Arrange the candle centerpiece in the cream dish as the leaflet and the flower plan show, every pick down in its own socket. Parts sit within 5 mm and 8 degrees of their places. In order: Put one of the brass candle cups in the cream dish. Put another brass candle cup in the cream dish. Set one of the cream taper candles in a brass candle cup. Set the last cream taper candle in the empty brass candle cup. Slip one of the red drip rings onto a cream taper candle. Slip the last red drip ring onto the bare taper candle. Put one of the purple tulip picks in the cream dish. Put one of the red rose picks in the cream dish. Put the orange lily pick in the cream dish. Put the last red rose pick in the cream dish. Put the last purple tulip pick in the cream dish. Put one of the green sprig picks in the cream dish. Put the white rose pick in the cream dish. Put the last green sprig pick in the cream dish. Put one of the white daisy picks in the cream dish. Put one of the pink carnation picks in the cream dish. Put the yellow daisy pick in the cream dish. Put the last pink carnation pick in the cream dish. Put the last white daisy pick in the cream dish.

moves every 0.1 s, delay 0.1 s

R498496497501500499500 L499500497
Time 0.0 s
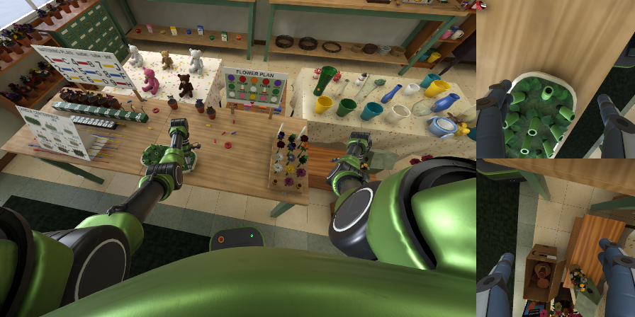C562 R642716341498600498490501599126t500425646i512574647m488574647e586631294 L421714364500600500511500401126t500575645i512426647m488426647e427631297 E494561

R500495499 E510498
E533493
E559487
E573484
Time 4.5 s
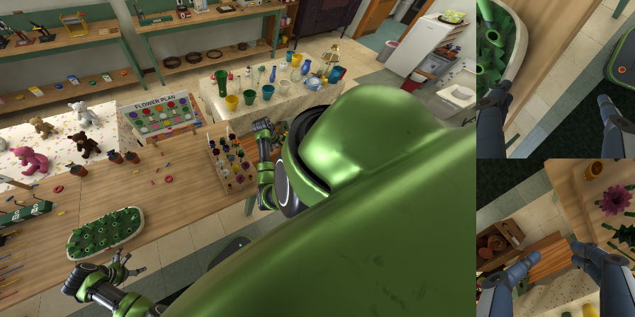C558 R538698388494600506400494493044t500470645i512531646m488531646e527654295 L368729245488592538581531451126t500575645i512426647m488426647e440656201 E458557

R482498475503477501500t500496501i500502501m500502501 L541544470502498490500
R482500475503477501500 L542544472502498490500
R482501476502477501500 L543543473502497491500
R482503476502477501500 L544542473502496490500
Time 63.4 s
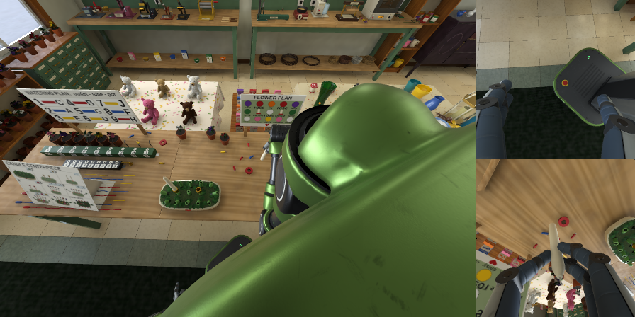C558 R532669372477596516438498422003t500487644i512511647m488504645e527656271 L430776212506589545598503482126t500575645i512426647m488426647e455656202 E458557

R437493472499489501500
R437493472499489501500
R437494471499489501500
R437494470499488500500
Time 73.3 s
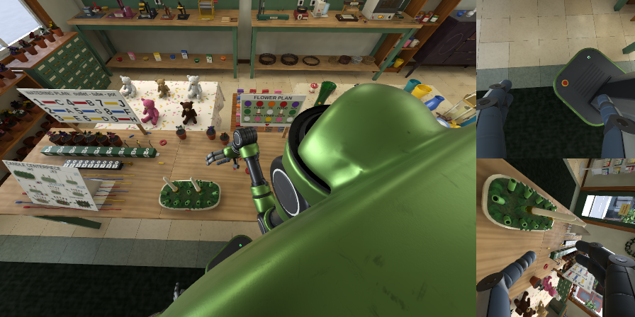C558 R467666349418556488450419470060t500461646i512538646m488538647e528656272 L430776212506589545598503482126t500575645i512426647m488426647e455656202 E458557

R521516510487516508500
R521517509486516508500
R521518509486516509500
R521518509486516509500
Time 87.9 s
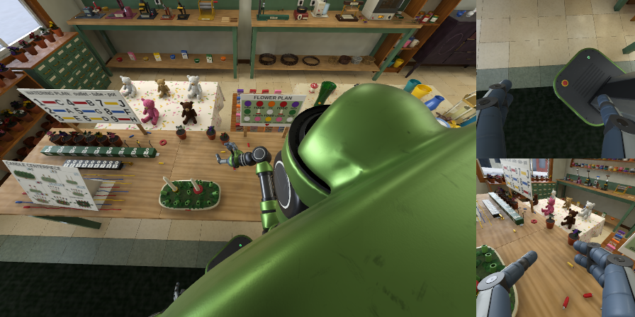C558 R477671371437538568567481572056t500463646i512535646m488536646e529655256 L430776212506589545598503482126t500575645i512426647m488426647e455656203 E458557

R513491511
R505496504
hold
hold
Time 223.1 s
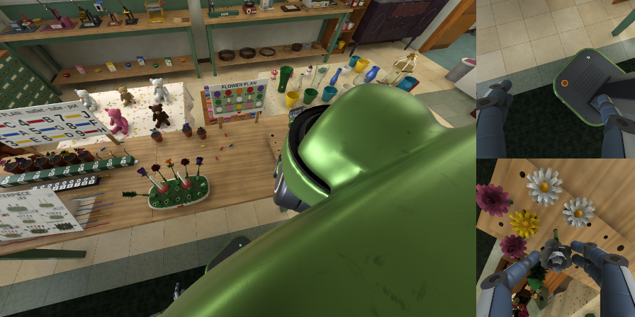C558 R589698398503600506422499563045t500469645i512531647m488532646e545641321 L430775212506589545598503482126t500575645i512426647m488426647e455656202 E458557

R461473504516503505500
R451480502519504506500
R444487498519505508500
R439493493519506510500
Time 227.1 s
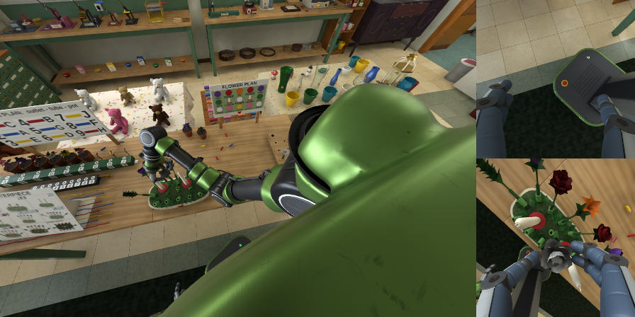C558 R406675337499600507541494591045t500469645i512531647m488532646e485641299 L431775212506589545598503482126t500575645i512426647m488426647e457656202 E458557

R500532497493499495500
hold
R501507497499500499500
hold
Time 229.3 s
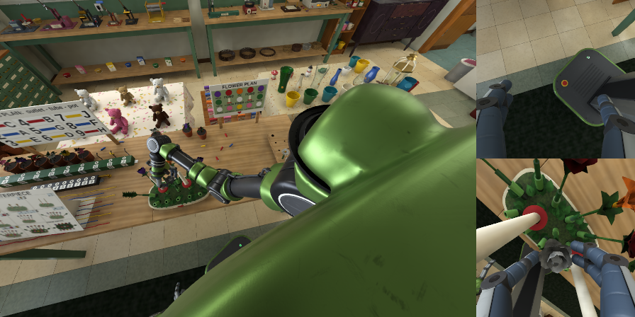C558 R405692336503600499540500592045t500469645i512531647m488532646e483639302 L431775212506589545598503482126t500575645i512426647m488426647e457656202 E458557

R500508498
R500507498
R500507498
R500507498
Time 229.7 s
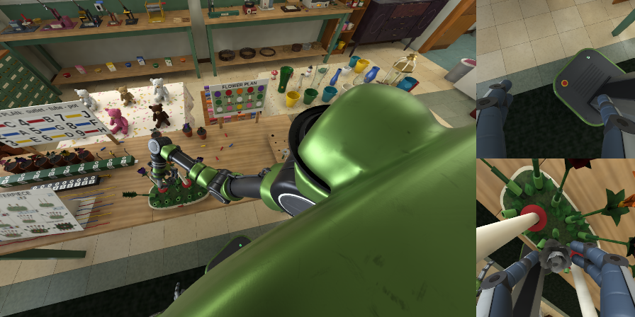C558 R405695336503600498540500592045t500468645i512530647m488532646e483639302 L431775212506589545598503482126t500575645i512426647m488426647e457656202 E458557

R500507498
R500505498
hold
hold
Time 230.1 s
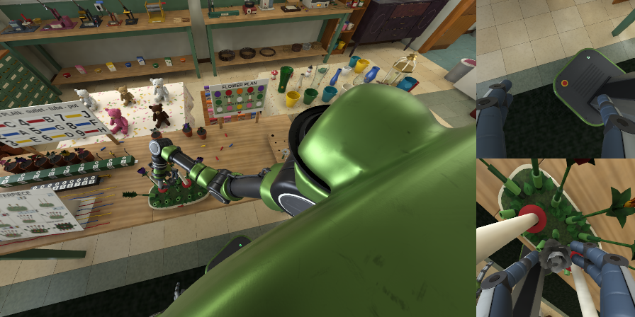C558 R405697336503600498540500592045t500468645i512530646m488532646e483639302 L431775212506589545598503482126t500575645i512426647m488426647e457656203 E458557

Rt500506499i500495499m500495500
Rt500502500i500498500m500498500
Rt500499500i500501500m500501500
Rt500498500i500502500m500502500
Rt500497500i500503500m500503500
Rt500496500i500504500m500504500
Rt500495500i500506500m500504500
hold
Ri500503500m500502500
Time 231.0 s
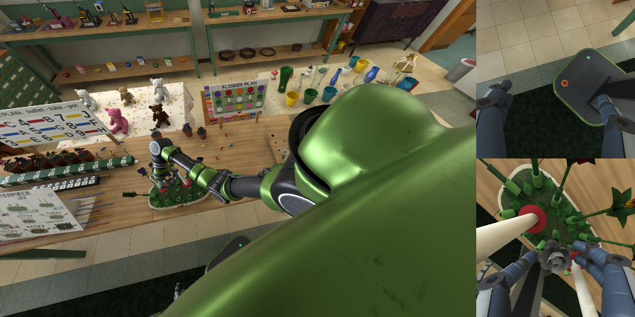C558 R405697336503600499540500592055t500463646i512535647m488536646e483639302 L431775212506589545598503482126t500575645i512426647m488426647e457656202 E458557

hold
R501498498
R501487498
R502474498
R507468500502500502500
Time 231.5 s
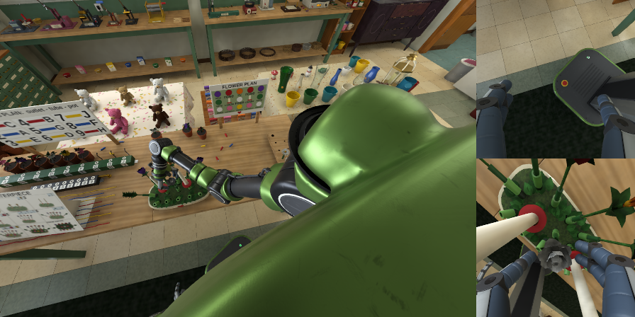C558 R406694336503600499540500592059t500461645i512538647m488537646e483639302 L431775212506589545598503482126t500575645i512426647m488426647e457656202 E458557

R517470501505499503500
R534480502510499506500
R549488503514498507500
R560497503517497507500
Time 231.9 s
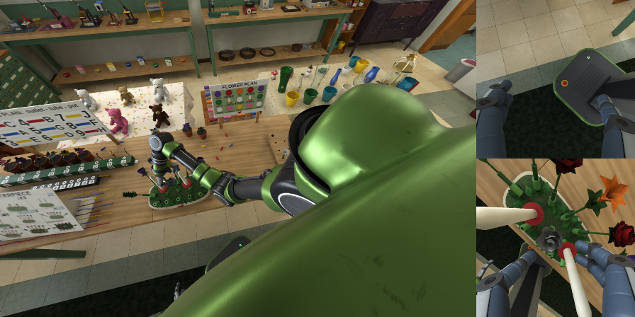C558 R411685337499600504540497592059t500461645i512538647m488537646e488643299 L431775212506589545598503482126t500575645i512426647m488426647e457656202 E458557

R566503502518497506500
R567509502518496504500
R567513503517494501500
R565515505516493499500
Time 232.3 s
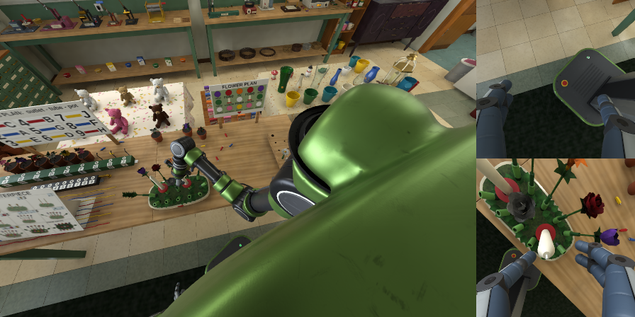C558 R431685340490597524537482591059t500461645i512538647m488538646e508653288 L431775212506589545598503482126t500575645i512426647m488426647e456656203 E458557

R564517507516492497500
R564517510515492495500
R564517513514491494500
R563515515513490493500
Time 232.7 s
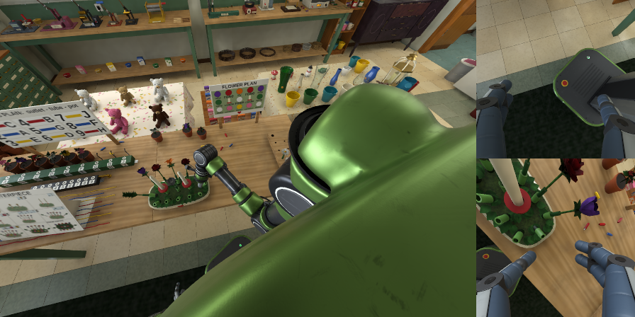C558 R457691344489590542527462589059t500461645i512538647m488538646e528656272 L430775212506589545598503482126t500575645i512426647m488426647e456656203 E458557

R563513517512489492500
R563510519510489491500
R563508520509489491500
R563507521508489490500
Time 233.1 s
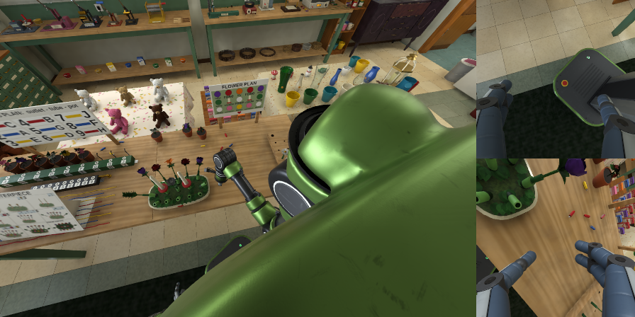C558 R475695350490585551514450586059t500461645i512538647m488538646e533656265 L430775212506589545598503482126t500575645i512426647m488426647e456656203 E458557

R563506521507488490500
R563504521505488490500
R564503521504488490500
R564501522503488489500
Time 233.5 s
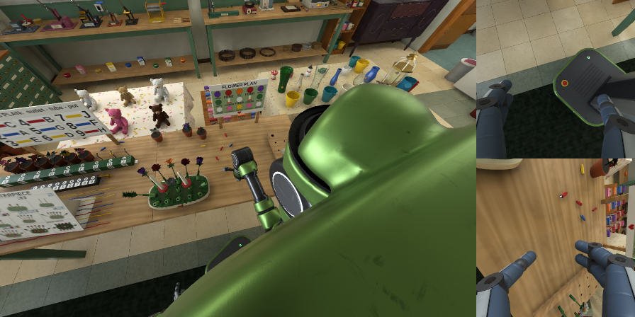C558 R497696357490582556496443582059t500461645i512538647m488538646e533655258 L430775212506589545598503482126t500575645i512426647m488426647e456656203 E458557

R564500523502487488500
R563498525501487488500
R563497525500487488500
R563495525499488488500
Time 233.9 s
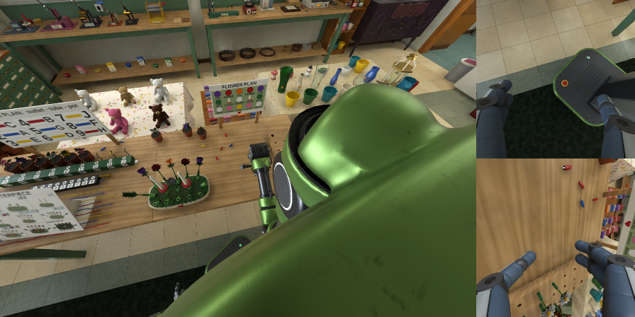C558 R519696366491582557476443578059t500461645i512538647m488538646e529656260 L430775212506589545598503482126t500575645i512426647m488426647e456656203 E458557

R563495525497488488500
R563493525496489488500
R564492525494489488500
R564490525493489489500
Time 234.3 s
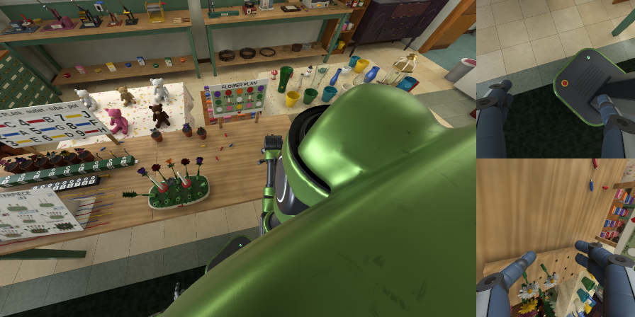C558 R540695374494584553457449575059t500461645i512538647m488538646e527656270 L430775212506589545598503482126t500575645i512426647m488426647e456656203 E458557

R563489526491489490500
R563488526490490491500
R562487527489490491500
R562485527488491491500
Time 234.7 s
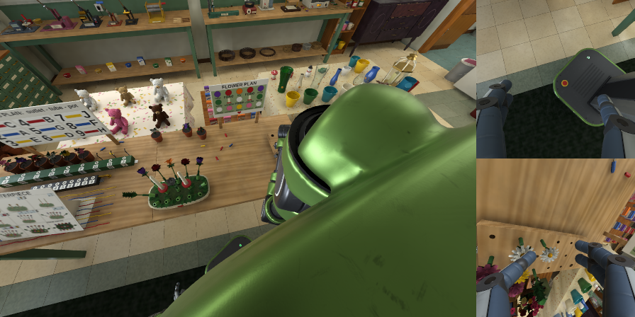C558 R562692382497590544442462572059t500461645i512538647m488538646e531655286 L430775212506589545598503482126t500575645i512426647m488426647e456656202 E458557

R561484527488491492500
R561486527487491492500
R561489527486491492500
R560497526486492492500
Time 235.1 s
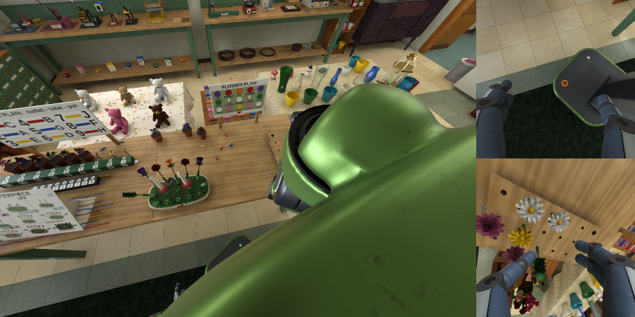C558 R583687392501595530431479569059t500461645i512538647m488538646e540650305 L430775212506589545598503482126t500575645i512426647m488426647e455656202 E458557

R556506524487492492500
R544515518489493493500
R529520512493495495500
R514516505496497497500
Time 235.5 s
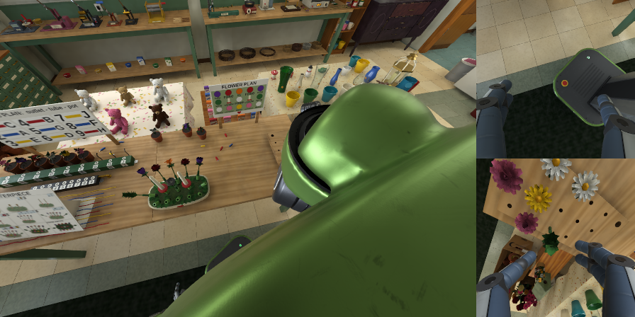C558 R602689400507599515424496564059t500461645i512538647m488538646e550639321 L430775212506589545598503482126t500575645i512426647m488426647e455656202 E458557

R505509500
hold
R500500498501500499500
hold
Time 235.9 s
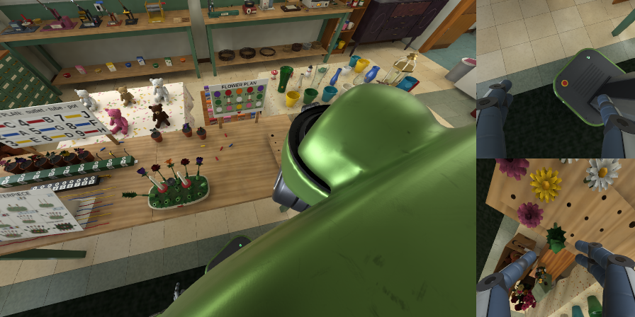C558 R606693402509599511422500562059t500461645i512538647m488538646e551637324 L430775212506589545598503482126t500575645i512426647m488426647e455656202 E458557

hold
R500507499
R501514499
R500519499
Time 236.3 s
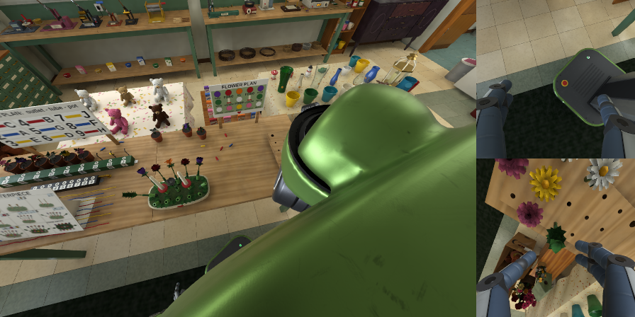C558 R607694402509599512422500562059t500461645i512538647m488538646e551637324 L430775212506589545598503482126t500575645i512426647m488426647e455656202 E458557

R500520498
R499520497
R499520496
R499520496
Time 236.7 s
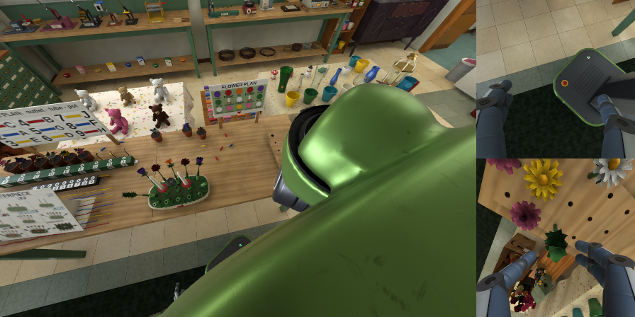C558 R607700402509599511422500562059t500461645i512538647m488538646e552636325 L430775212506589545598503482126t500575645i512426647m488426647e455656202 E458557

R500519497
R500513497501500499500
hold
hold
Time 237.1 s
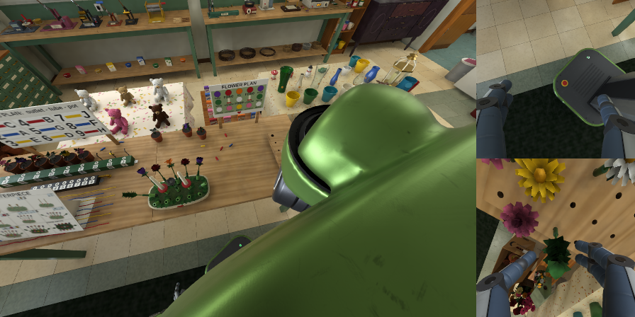C558 R607707402509599512422500562059t500461645i512538647m488538646e552635326 L430775212506589545598503482126t500575645i512426647m488426647e455656202 E458557

hold
Rt500504500i500496500m500496500
Rt500505500i500495500m500495500
Rt500505500i500495500
Rt500505500i500495500m500495500
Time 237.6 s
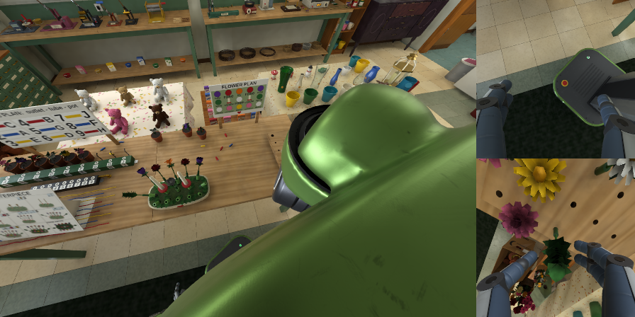C558 R607708402510599512422500562054t500464646i512535647m488535646e552636325 L430775212506589545598503482126t500575645i512426647m488426647e455656202 E458557

Rt500505500i500495500m500495500
Rt500505500i500495500m500495500
Rt500505500i500495500m500495500
Rt500505500i500495500m500495500
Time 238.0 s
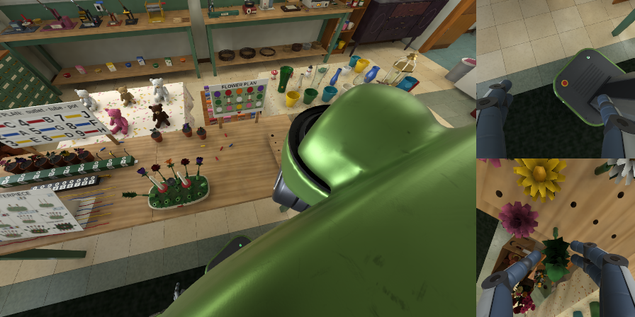C558 R607708402510599512422500562043t500469646i512530647m488530647e552636325 L430775212506589545598503482126t500575645i512426647m488426647e455656202 E458557

Rt500499500i500499500m500495500
Rt500499500m500499500
Rt500505499i500496499m500499500
Rt500510498i500494499m500497499
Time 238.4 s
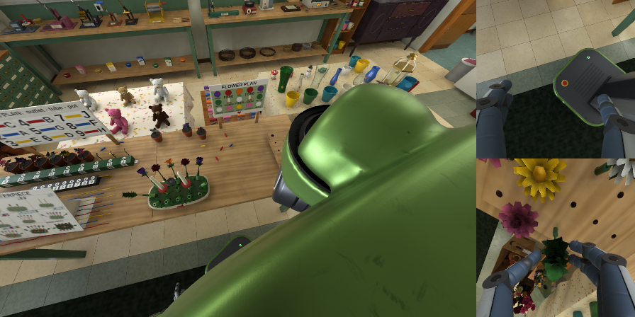C558 R607708402510599512422500562041t500469646i512529647m488526647e552636325 L430775212506589545598503482126t500575645i512426647m488426647e455656202 E458557

R499497497t500509498i500495499
R499487497i500494499m500496499
R499476497m500495499
R497466498501500501500
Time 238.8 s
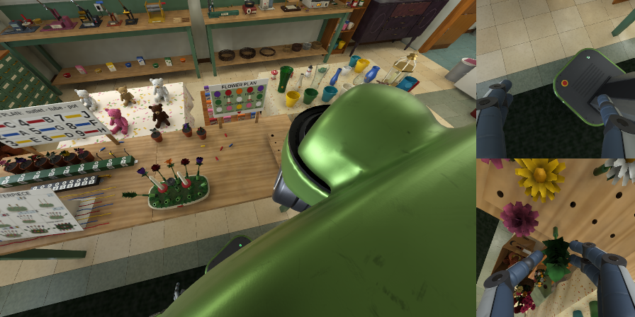C558 R607705402510599512422500562039t500472645i512529647m488527647e552636325 L430775212506589545598503482126t500575645i512426647m488426647e455656202 E458557

R492463499502499502500i500493498
R478463501504497505500
R462466503507494508500t500508498i500492498m500494498
R446473503509493510500t500509498
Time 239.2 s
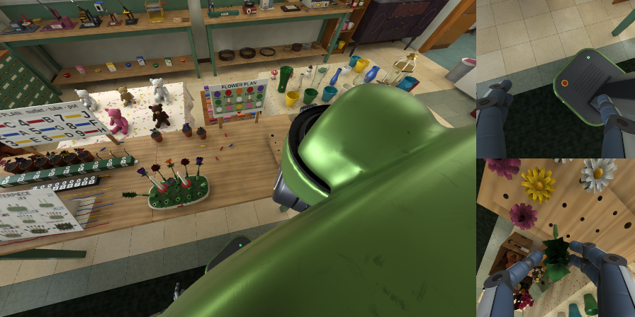C558 R602693403507599516421496561039t500472645i512529647m488526647e550638323 L430775212506589545598503482126t500575645i512426647m488426647e455656202 E458557

R437481503510492511500i500491498m500493498
R433490499510491512500m500494499
R432495495508491512500
R433499487506490512500
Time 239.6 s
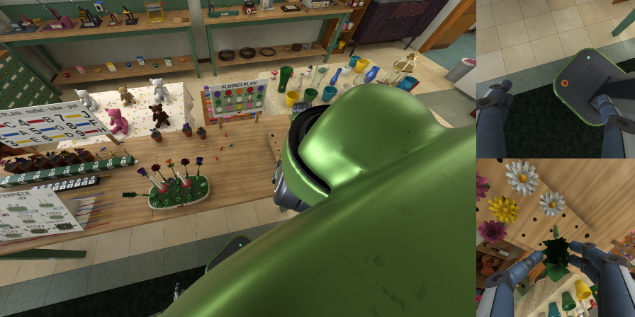C558 R581687405492596527417479552038t500472645i512529647m488526646e543644316 L430775212506589545598503482126t500575645i512426647m488426647e455656202 E458557

R434501481504490512500
R435503474502489513500
R437504470501488513500
R439505467500487512500
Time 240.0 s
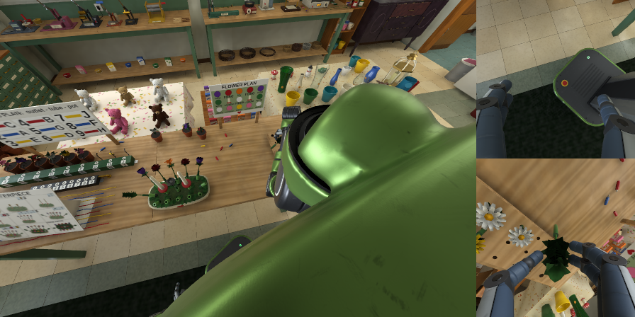C558 R555687397474592529415464539038t500472645i512529647m488526646e535651303 L430775212506589545598503482126t500575645i512426647m488426647e455656202 E458557

R440506465499487512500
R440506464499488512500
R440506463499488512500
R441506463500488511500
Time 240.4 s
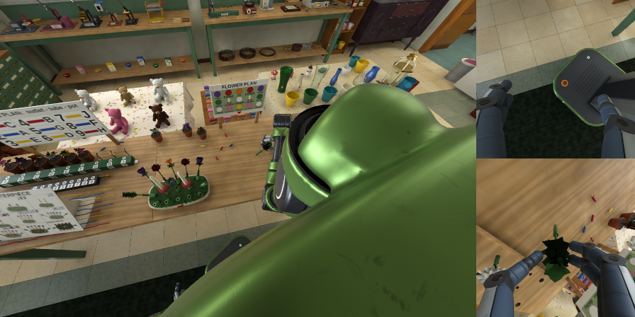C558 R537689388460588524416454528038t500472645i512529647m488526646e532654295 L430775212506589545598503482126t500575645i512426647m488426647e456656202 E458557

R441506463500488511500
R441507463500488511500
R441507463499489512500
R441508463499489512500
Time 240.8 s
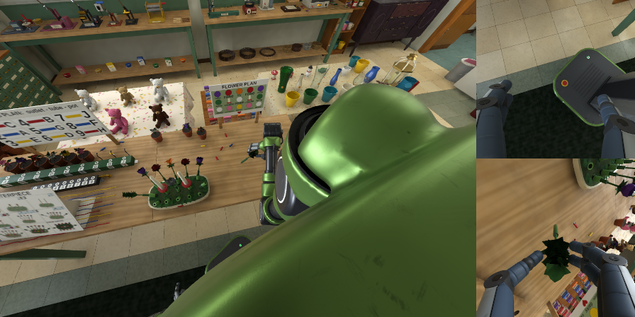C558 R516691376446583517419444516038t500472645i512529647m488526646e528656283 L430775212506589545598503482126t500575645i512426647m488426647e456656202 E458557

R441509463499489512500
R441511463500488511500
R442512464500488511500
R442514465500488511500
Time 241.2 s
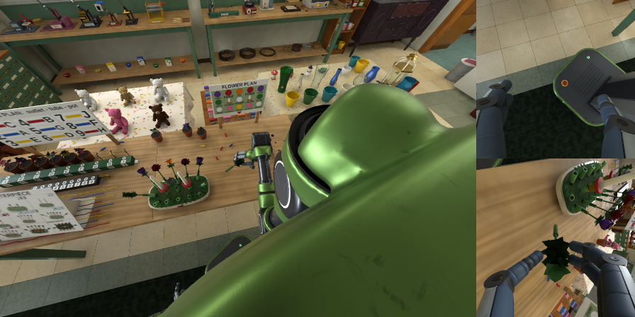C558 R495694363434575508425434506038t500472645i512529647m488526646e528656273 L430775212506589545598503482126t500575645i512426647m488426647e456656202 E458557

R444516468500489511500
R452518474500491509500
R462518481500494506500
R477513489
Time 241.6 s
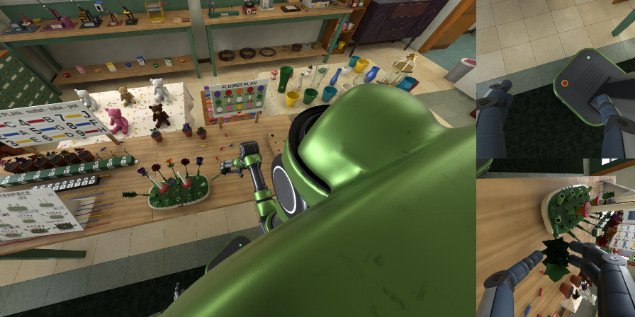C558 R475699353425566499434425497038t500472645i512529647m488526646e529656267 L430775212506589545598503482126t500575645i512426647m488426647e456656203 E458557

hold
hold
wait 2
R499501498501501500500
R497503497502502500500
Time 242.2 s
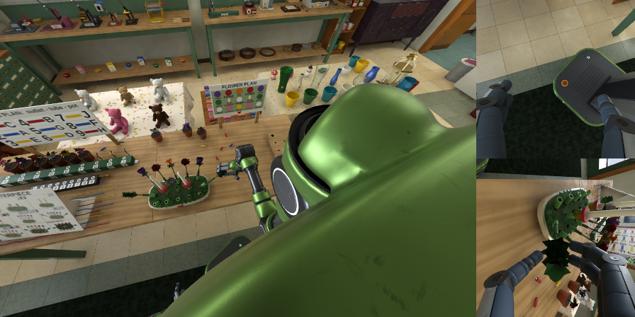C558 R473701352425566498434425497038t500472645i512529647m488526646e529656267 L430775212506589545598503482126t500575645i512426647m488426647e456656203 E458557

R496504497503502500500
R495505497503503500500
R495505497
R494505497
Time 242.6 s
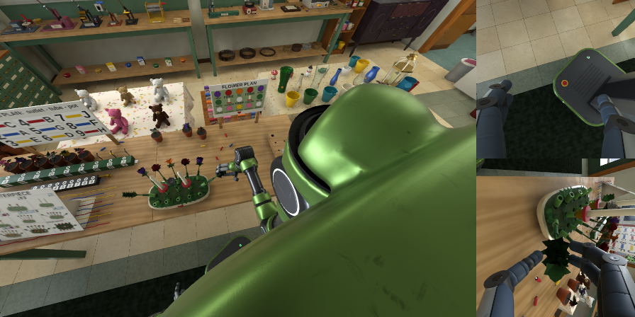C558 R472702351425566502434425496038t500472645i512529647m488526646e530656265 L430775212506589545598503482126t500575645i512426647m488426647e456656203 E458557

R494505496
R494505496
R494505497
R495505497
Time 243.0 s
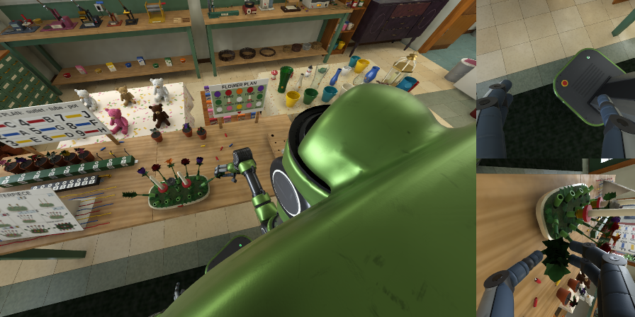C558 R469704351425566503434425497038t500472645i512529647m488526646e531656265 L430775212506589545598503482126t500575645i512426647m488426647e456656202 E458557

R495505497
R494505497
R494505497
R494505497
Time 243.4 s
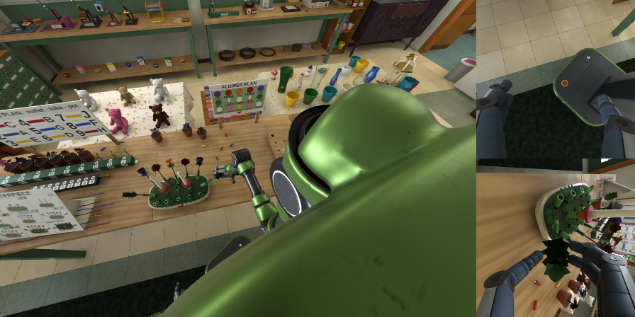C558 R468705351425566503434425497038t500472645i512529647m488526646e531656265 L430775212506589545598503482126t500575645i512426647m488426647e456656203 E458557

R495505497
R494505497
R494505497
R494505497
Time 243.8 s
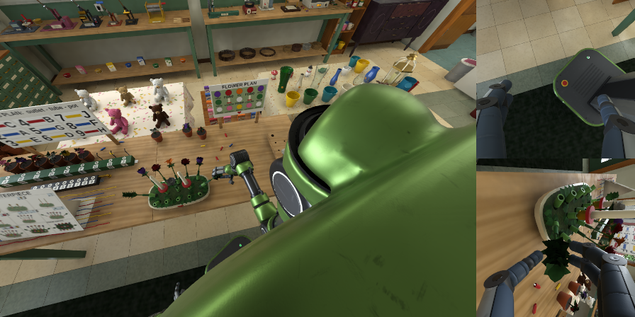C558 R466707350425566503434425497038t500472645i512529647m488526646e531656265 L430775212506589545598503482126t500575645i512426647m488426647e456656203 E458557

R495505497
hold
hold
R500500498
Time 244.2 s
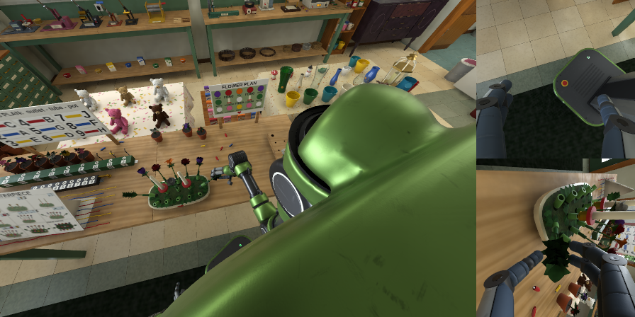C558 R464708350425566503434425497038t500472645i512529647m488526646e531656266 L430775212506589545598503482126t500575645i512426647m488426647e456656203 E458557

hold
hold
hold
hold
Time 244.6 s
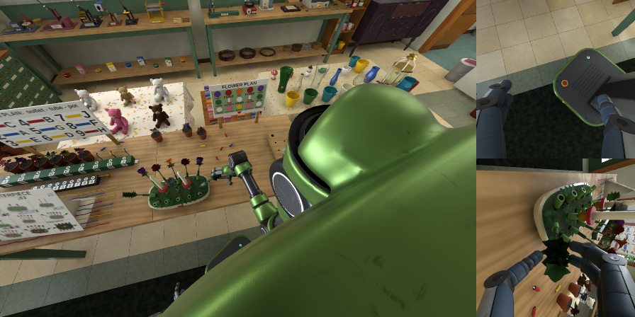C558 R464708350425566503434425497038t500472645i512529647m488526646e531656266 L430775212506589545598503482126t500575645i512426647m488426647e456656202 E458557

hold
Rt500506499i500495499m500496499
Rt500501500i500499500m500499500
Rt500499500i500501500m500501500
Rt500498500i500502500m500503500
Rt500497500i500504500m500504500
Rt500495500i500505500m500507500
Rt500488500i500511500m500512500
Rt500490500i500508500
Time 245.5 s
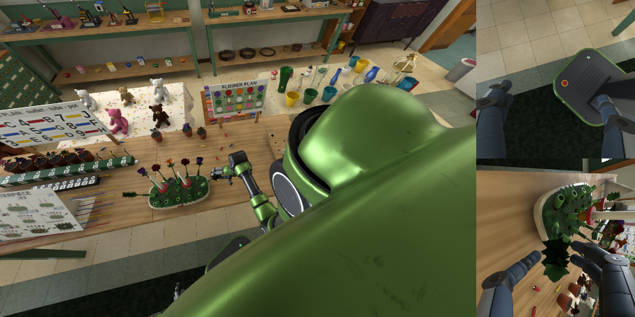C558 R464708350425566503434425497046t500468646i512533647m488530647e531656266 L430775212506589545598503482126t500575645i512426647m488426647e456656203 E458557

hold
hold
R503498499
R511490501
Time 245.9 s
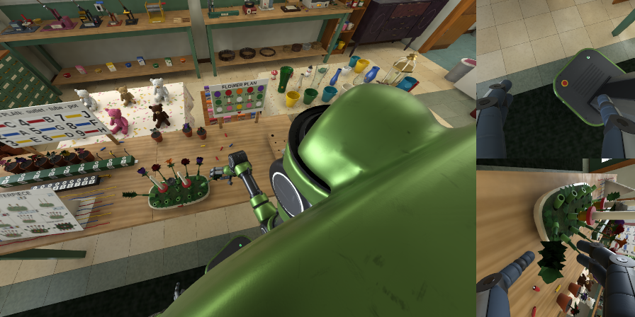C558 R464708350425566503434425497064t500458646i512540647m488540647e531656266 L430775212506589545598503482126t500575645i512426647m488426647e456656203 E458557

R522482503501500499500
R532475506502498497500
R541474508503496495500
R549476511504492492500
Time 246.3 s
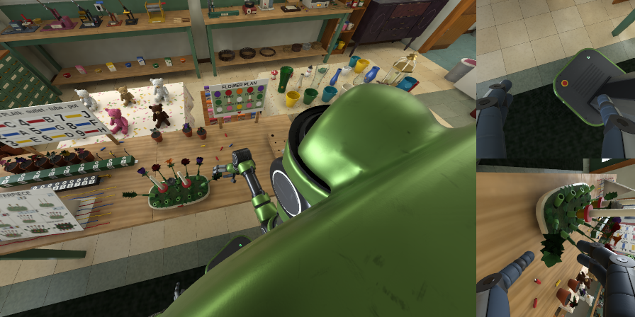C558 R471703351425566503434425496065t500458646i512540647m488540647e531656264 L430775212506589545598503482126t500575645i512426647m488426647e456656202 E458557

R556481513506489489500
R560485515507488487500
R562489515508487486500
R563492515508487486500
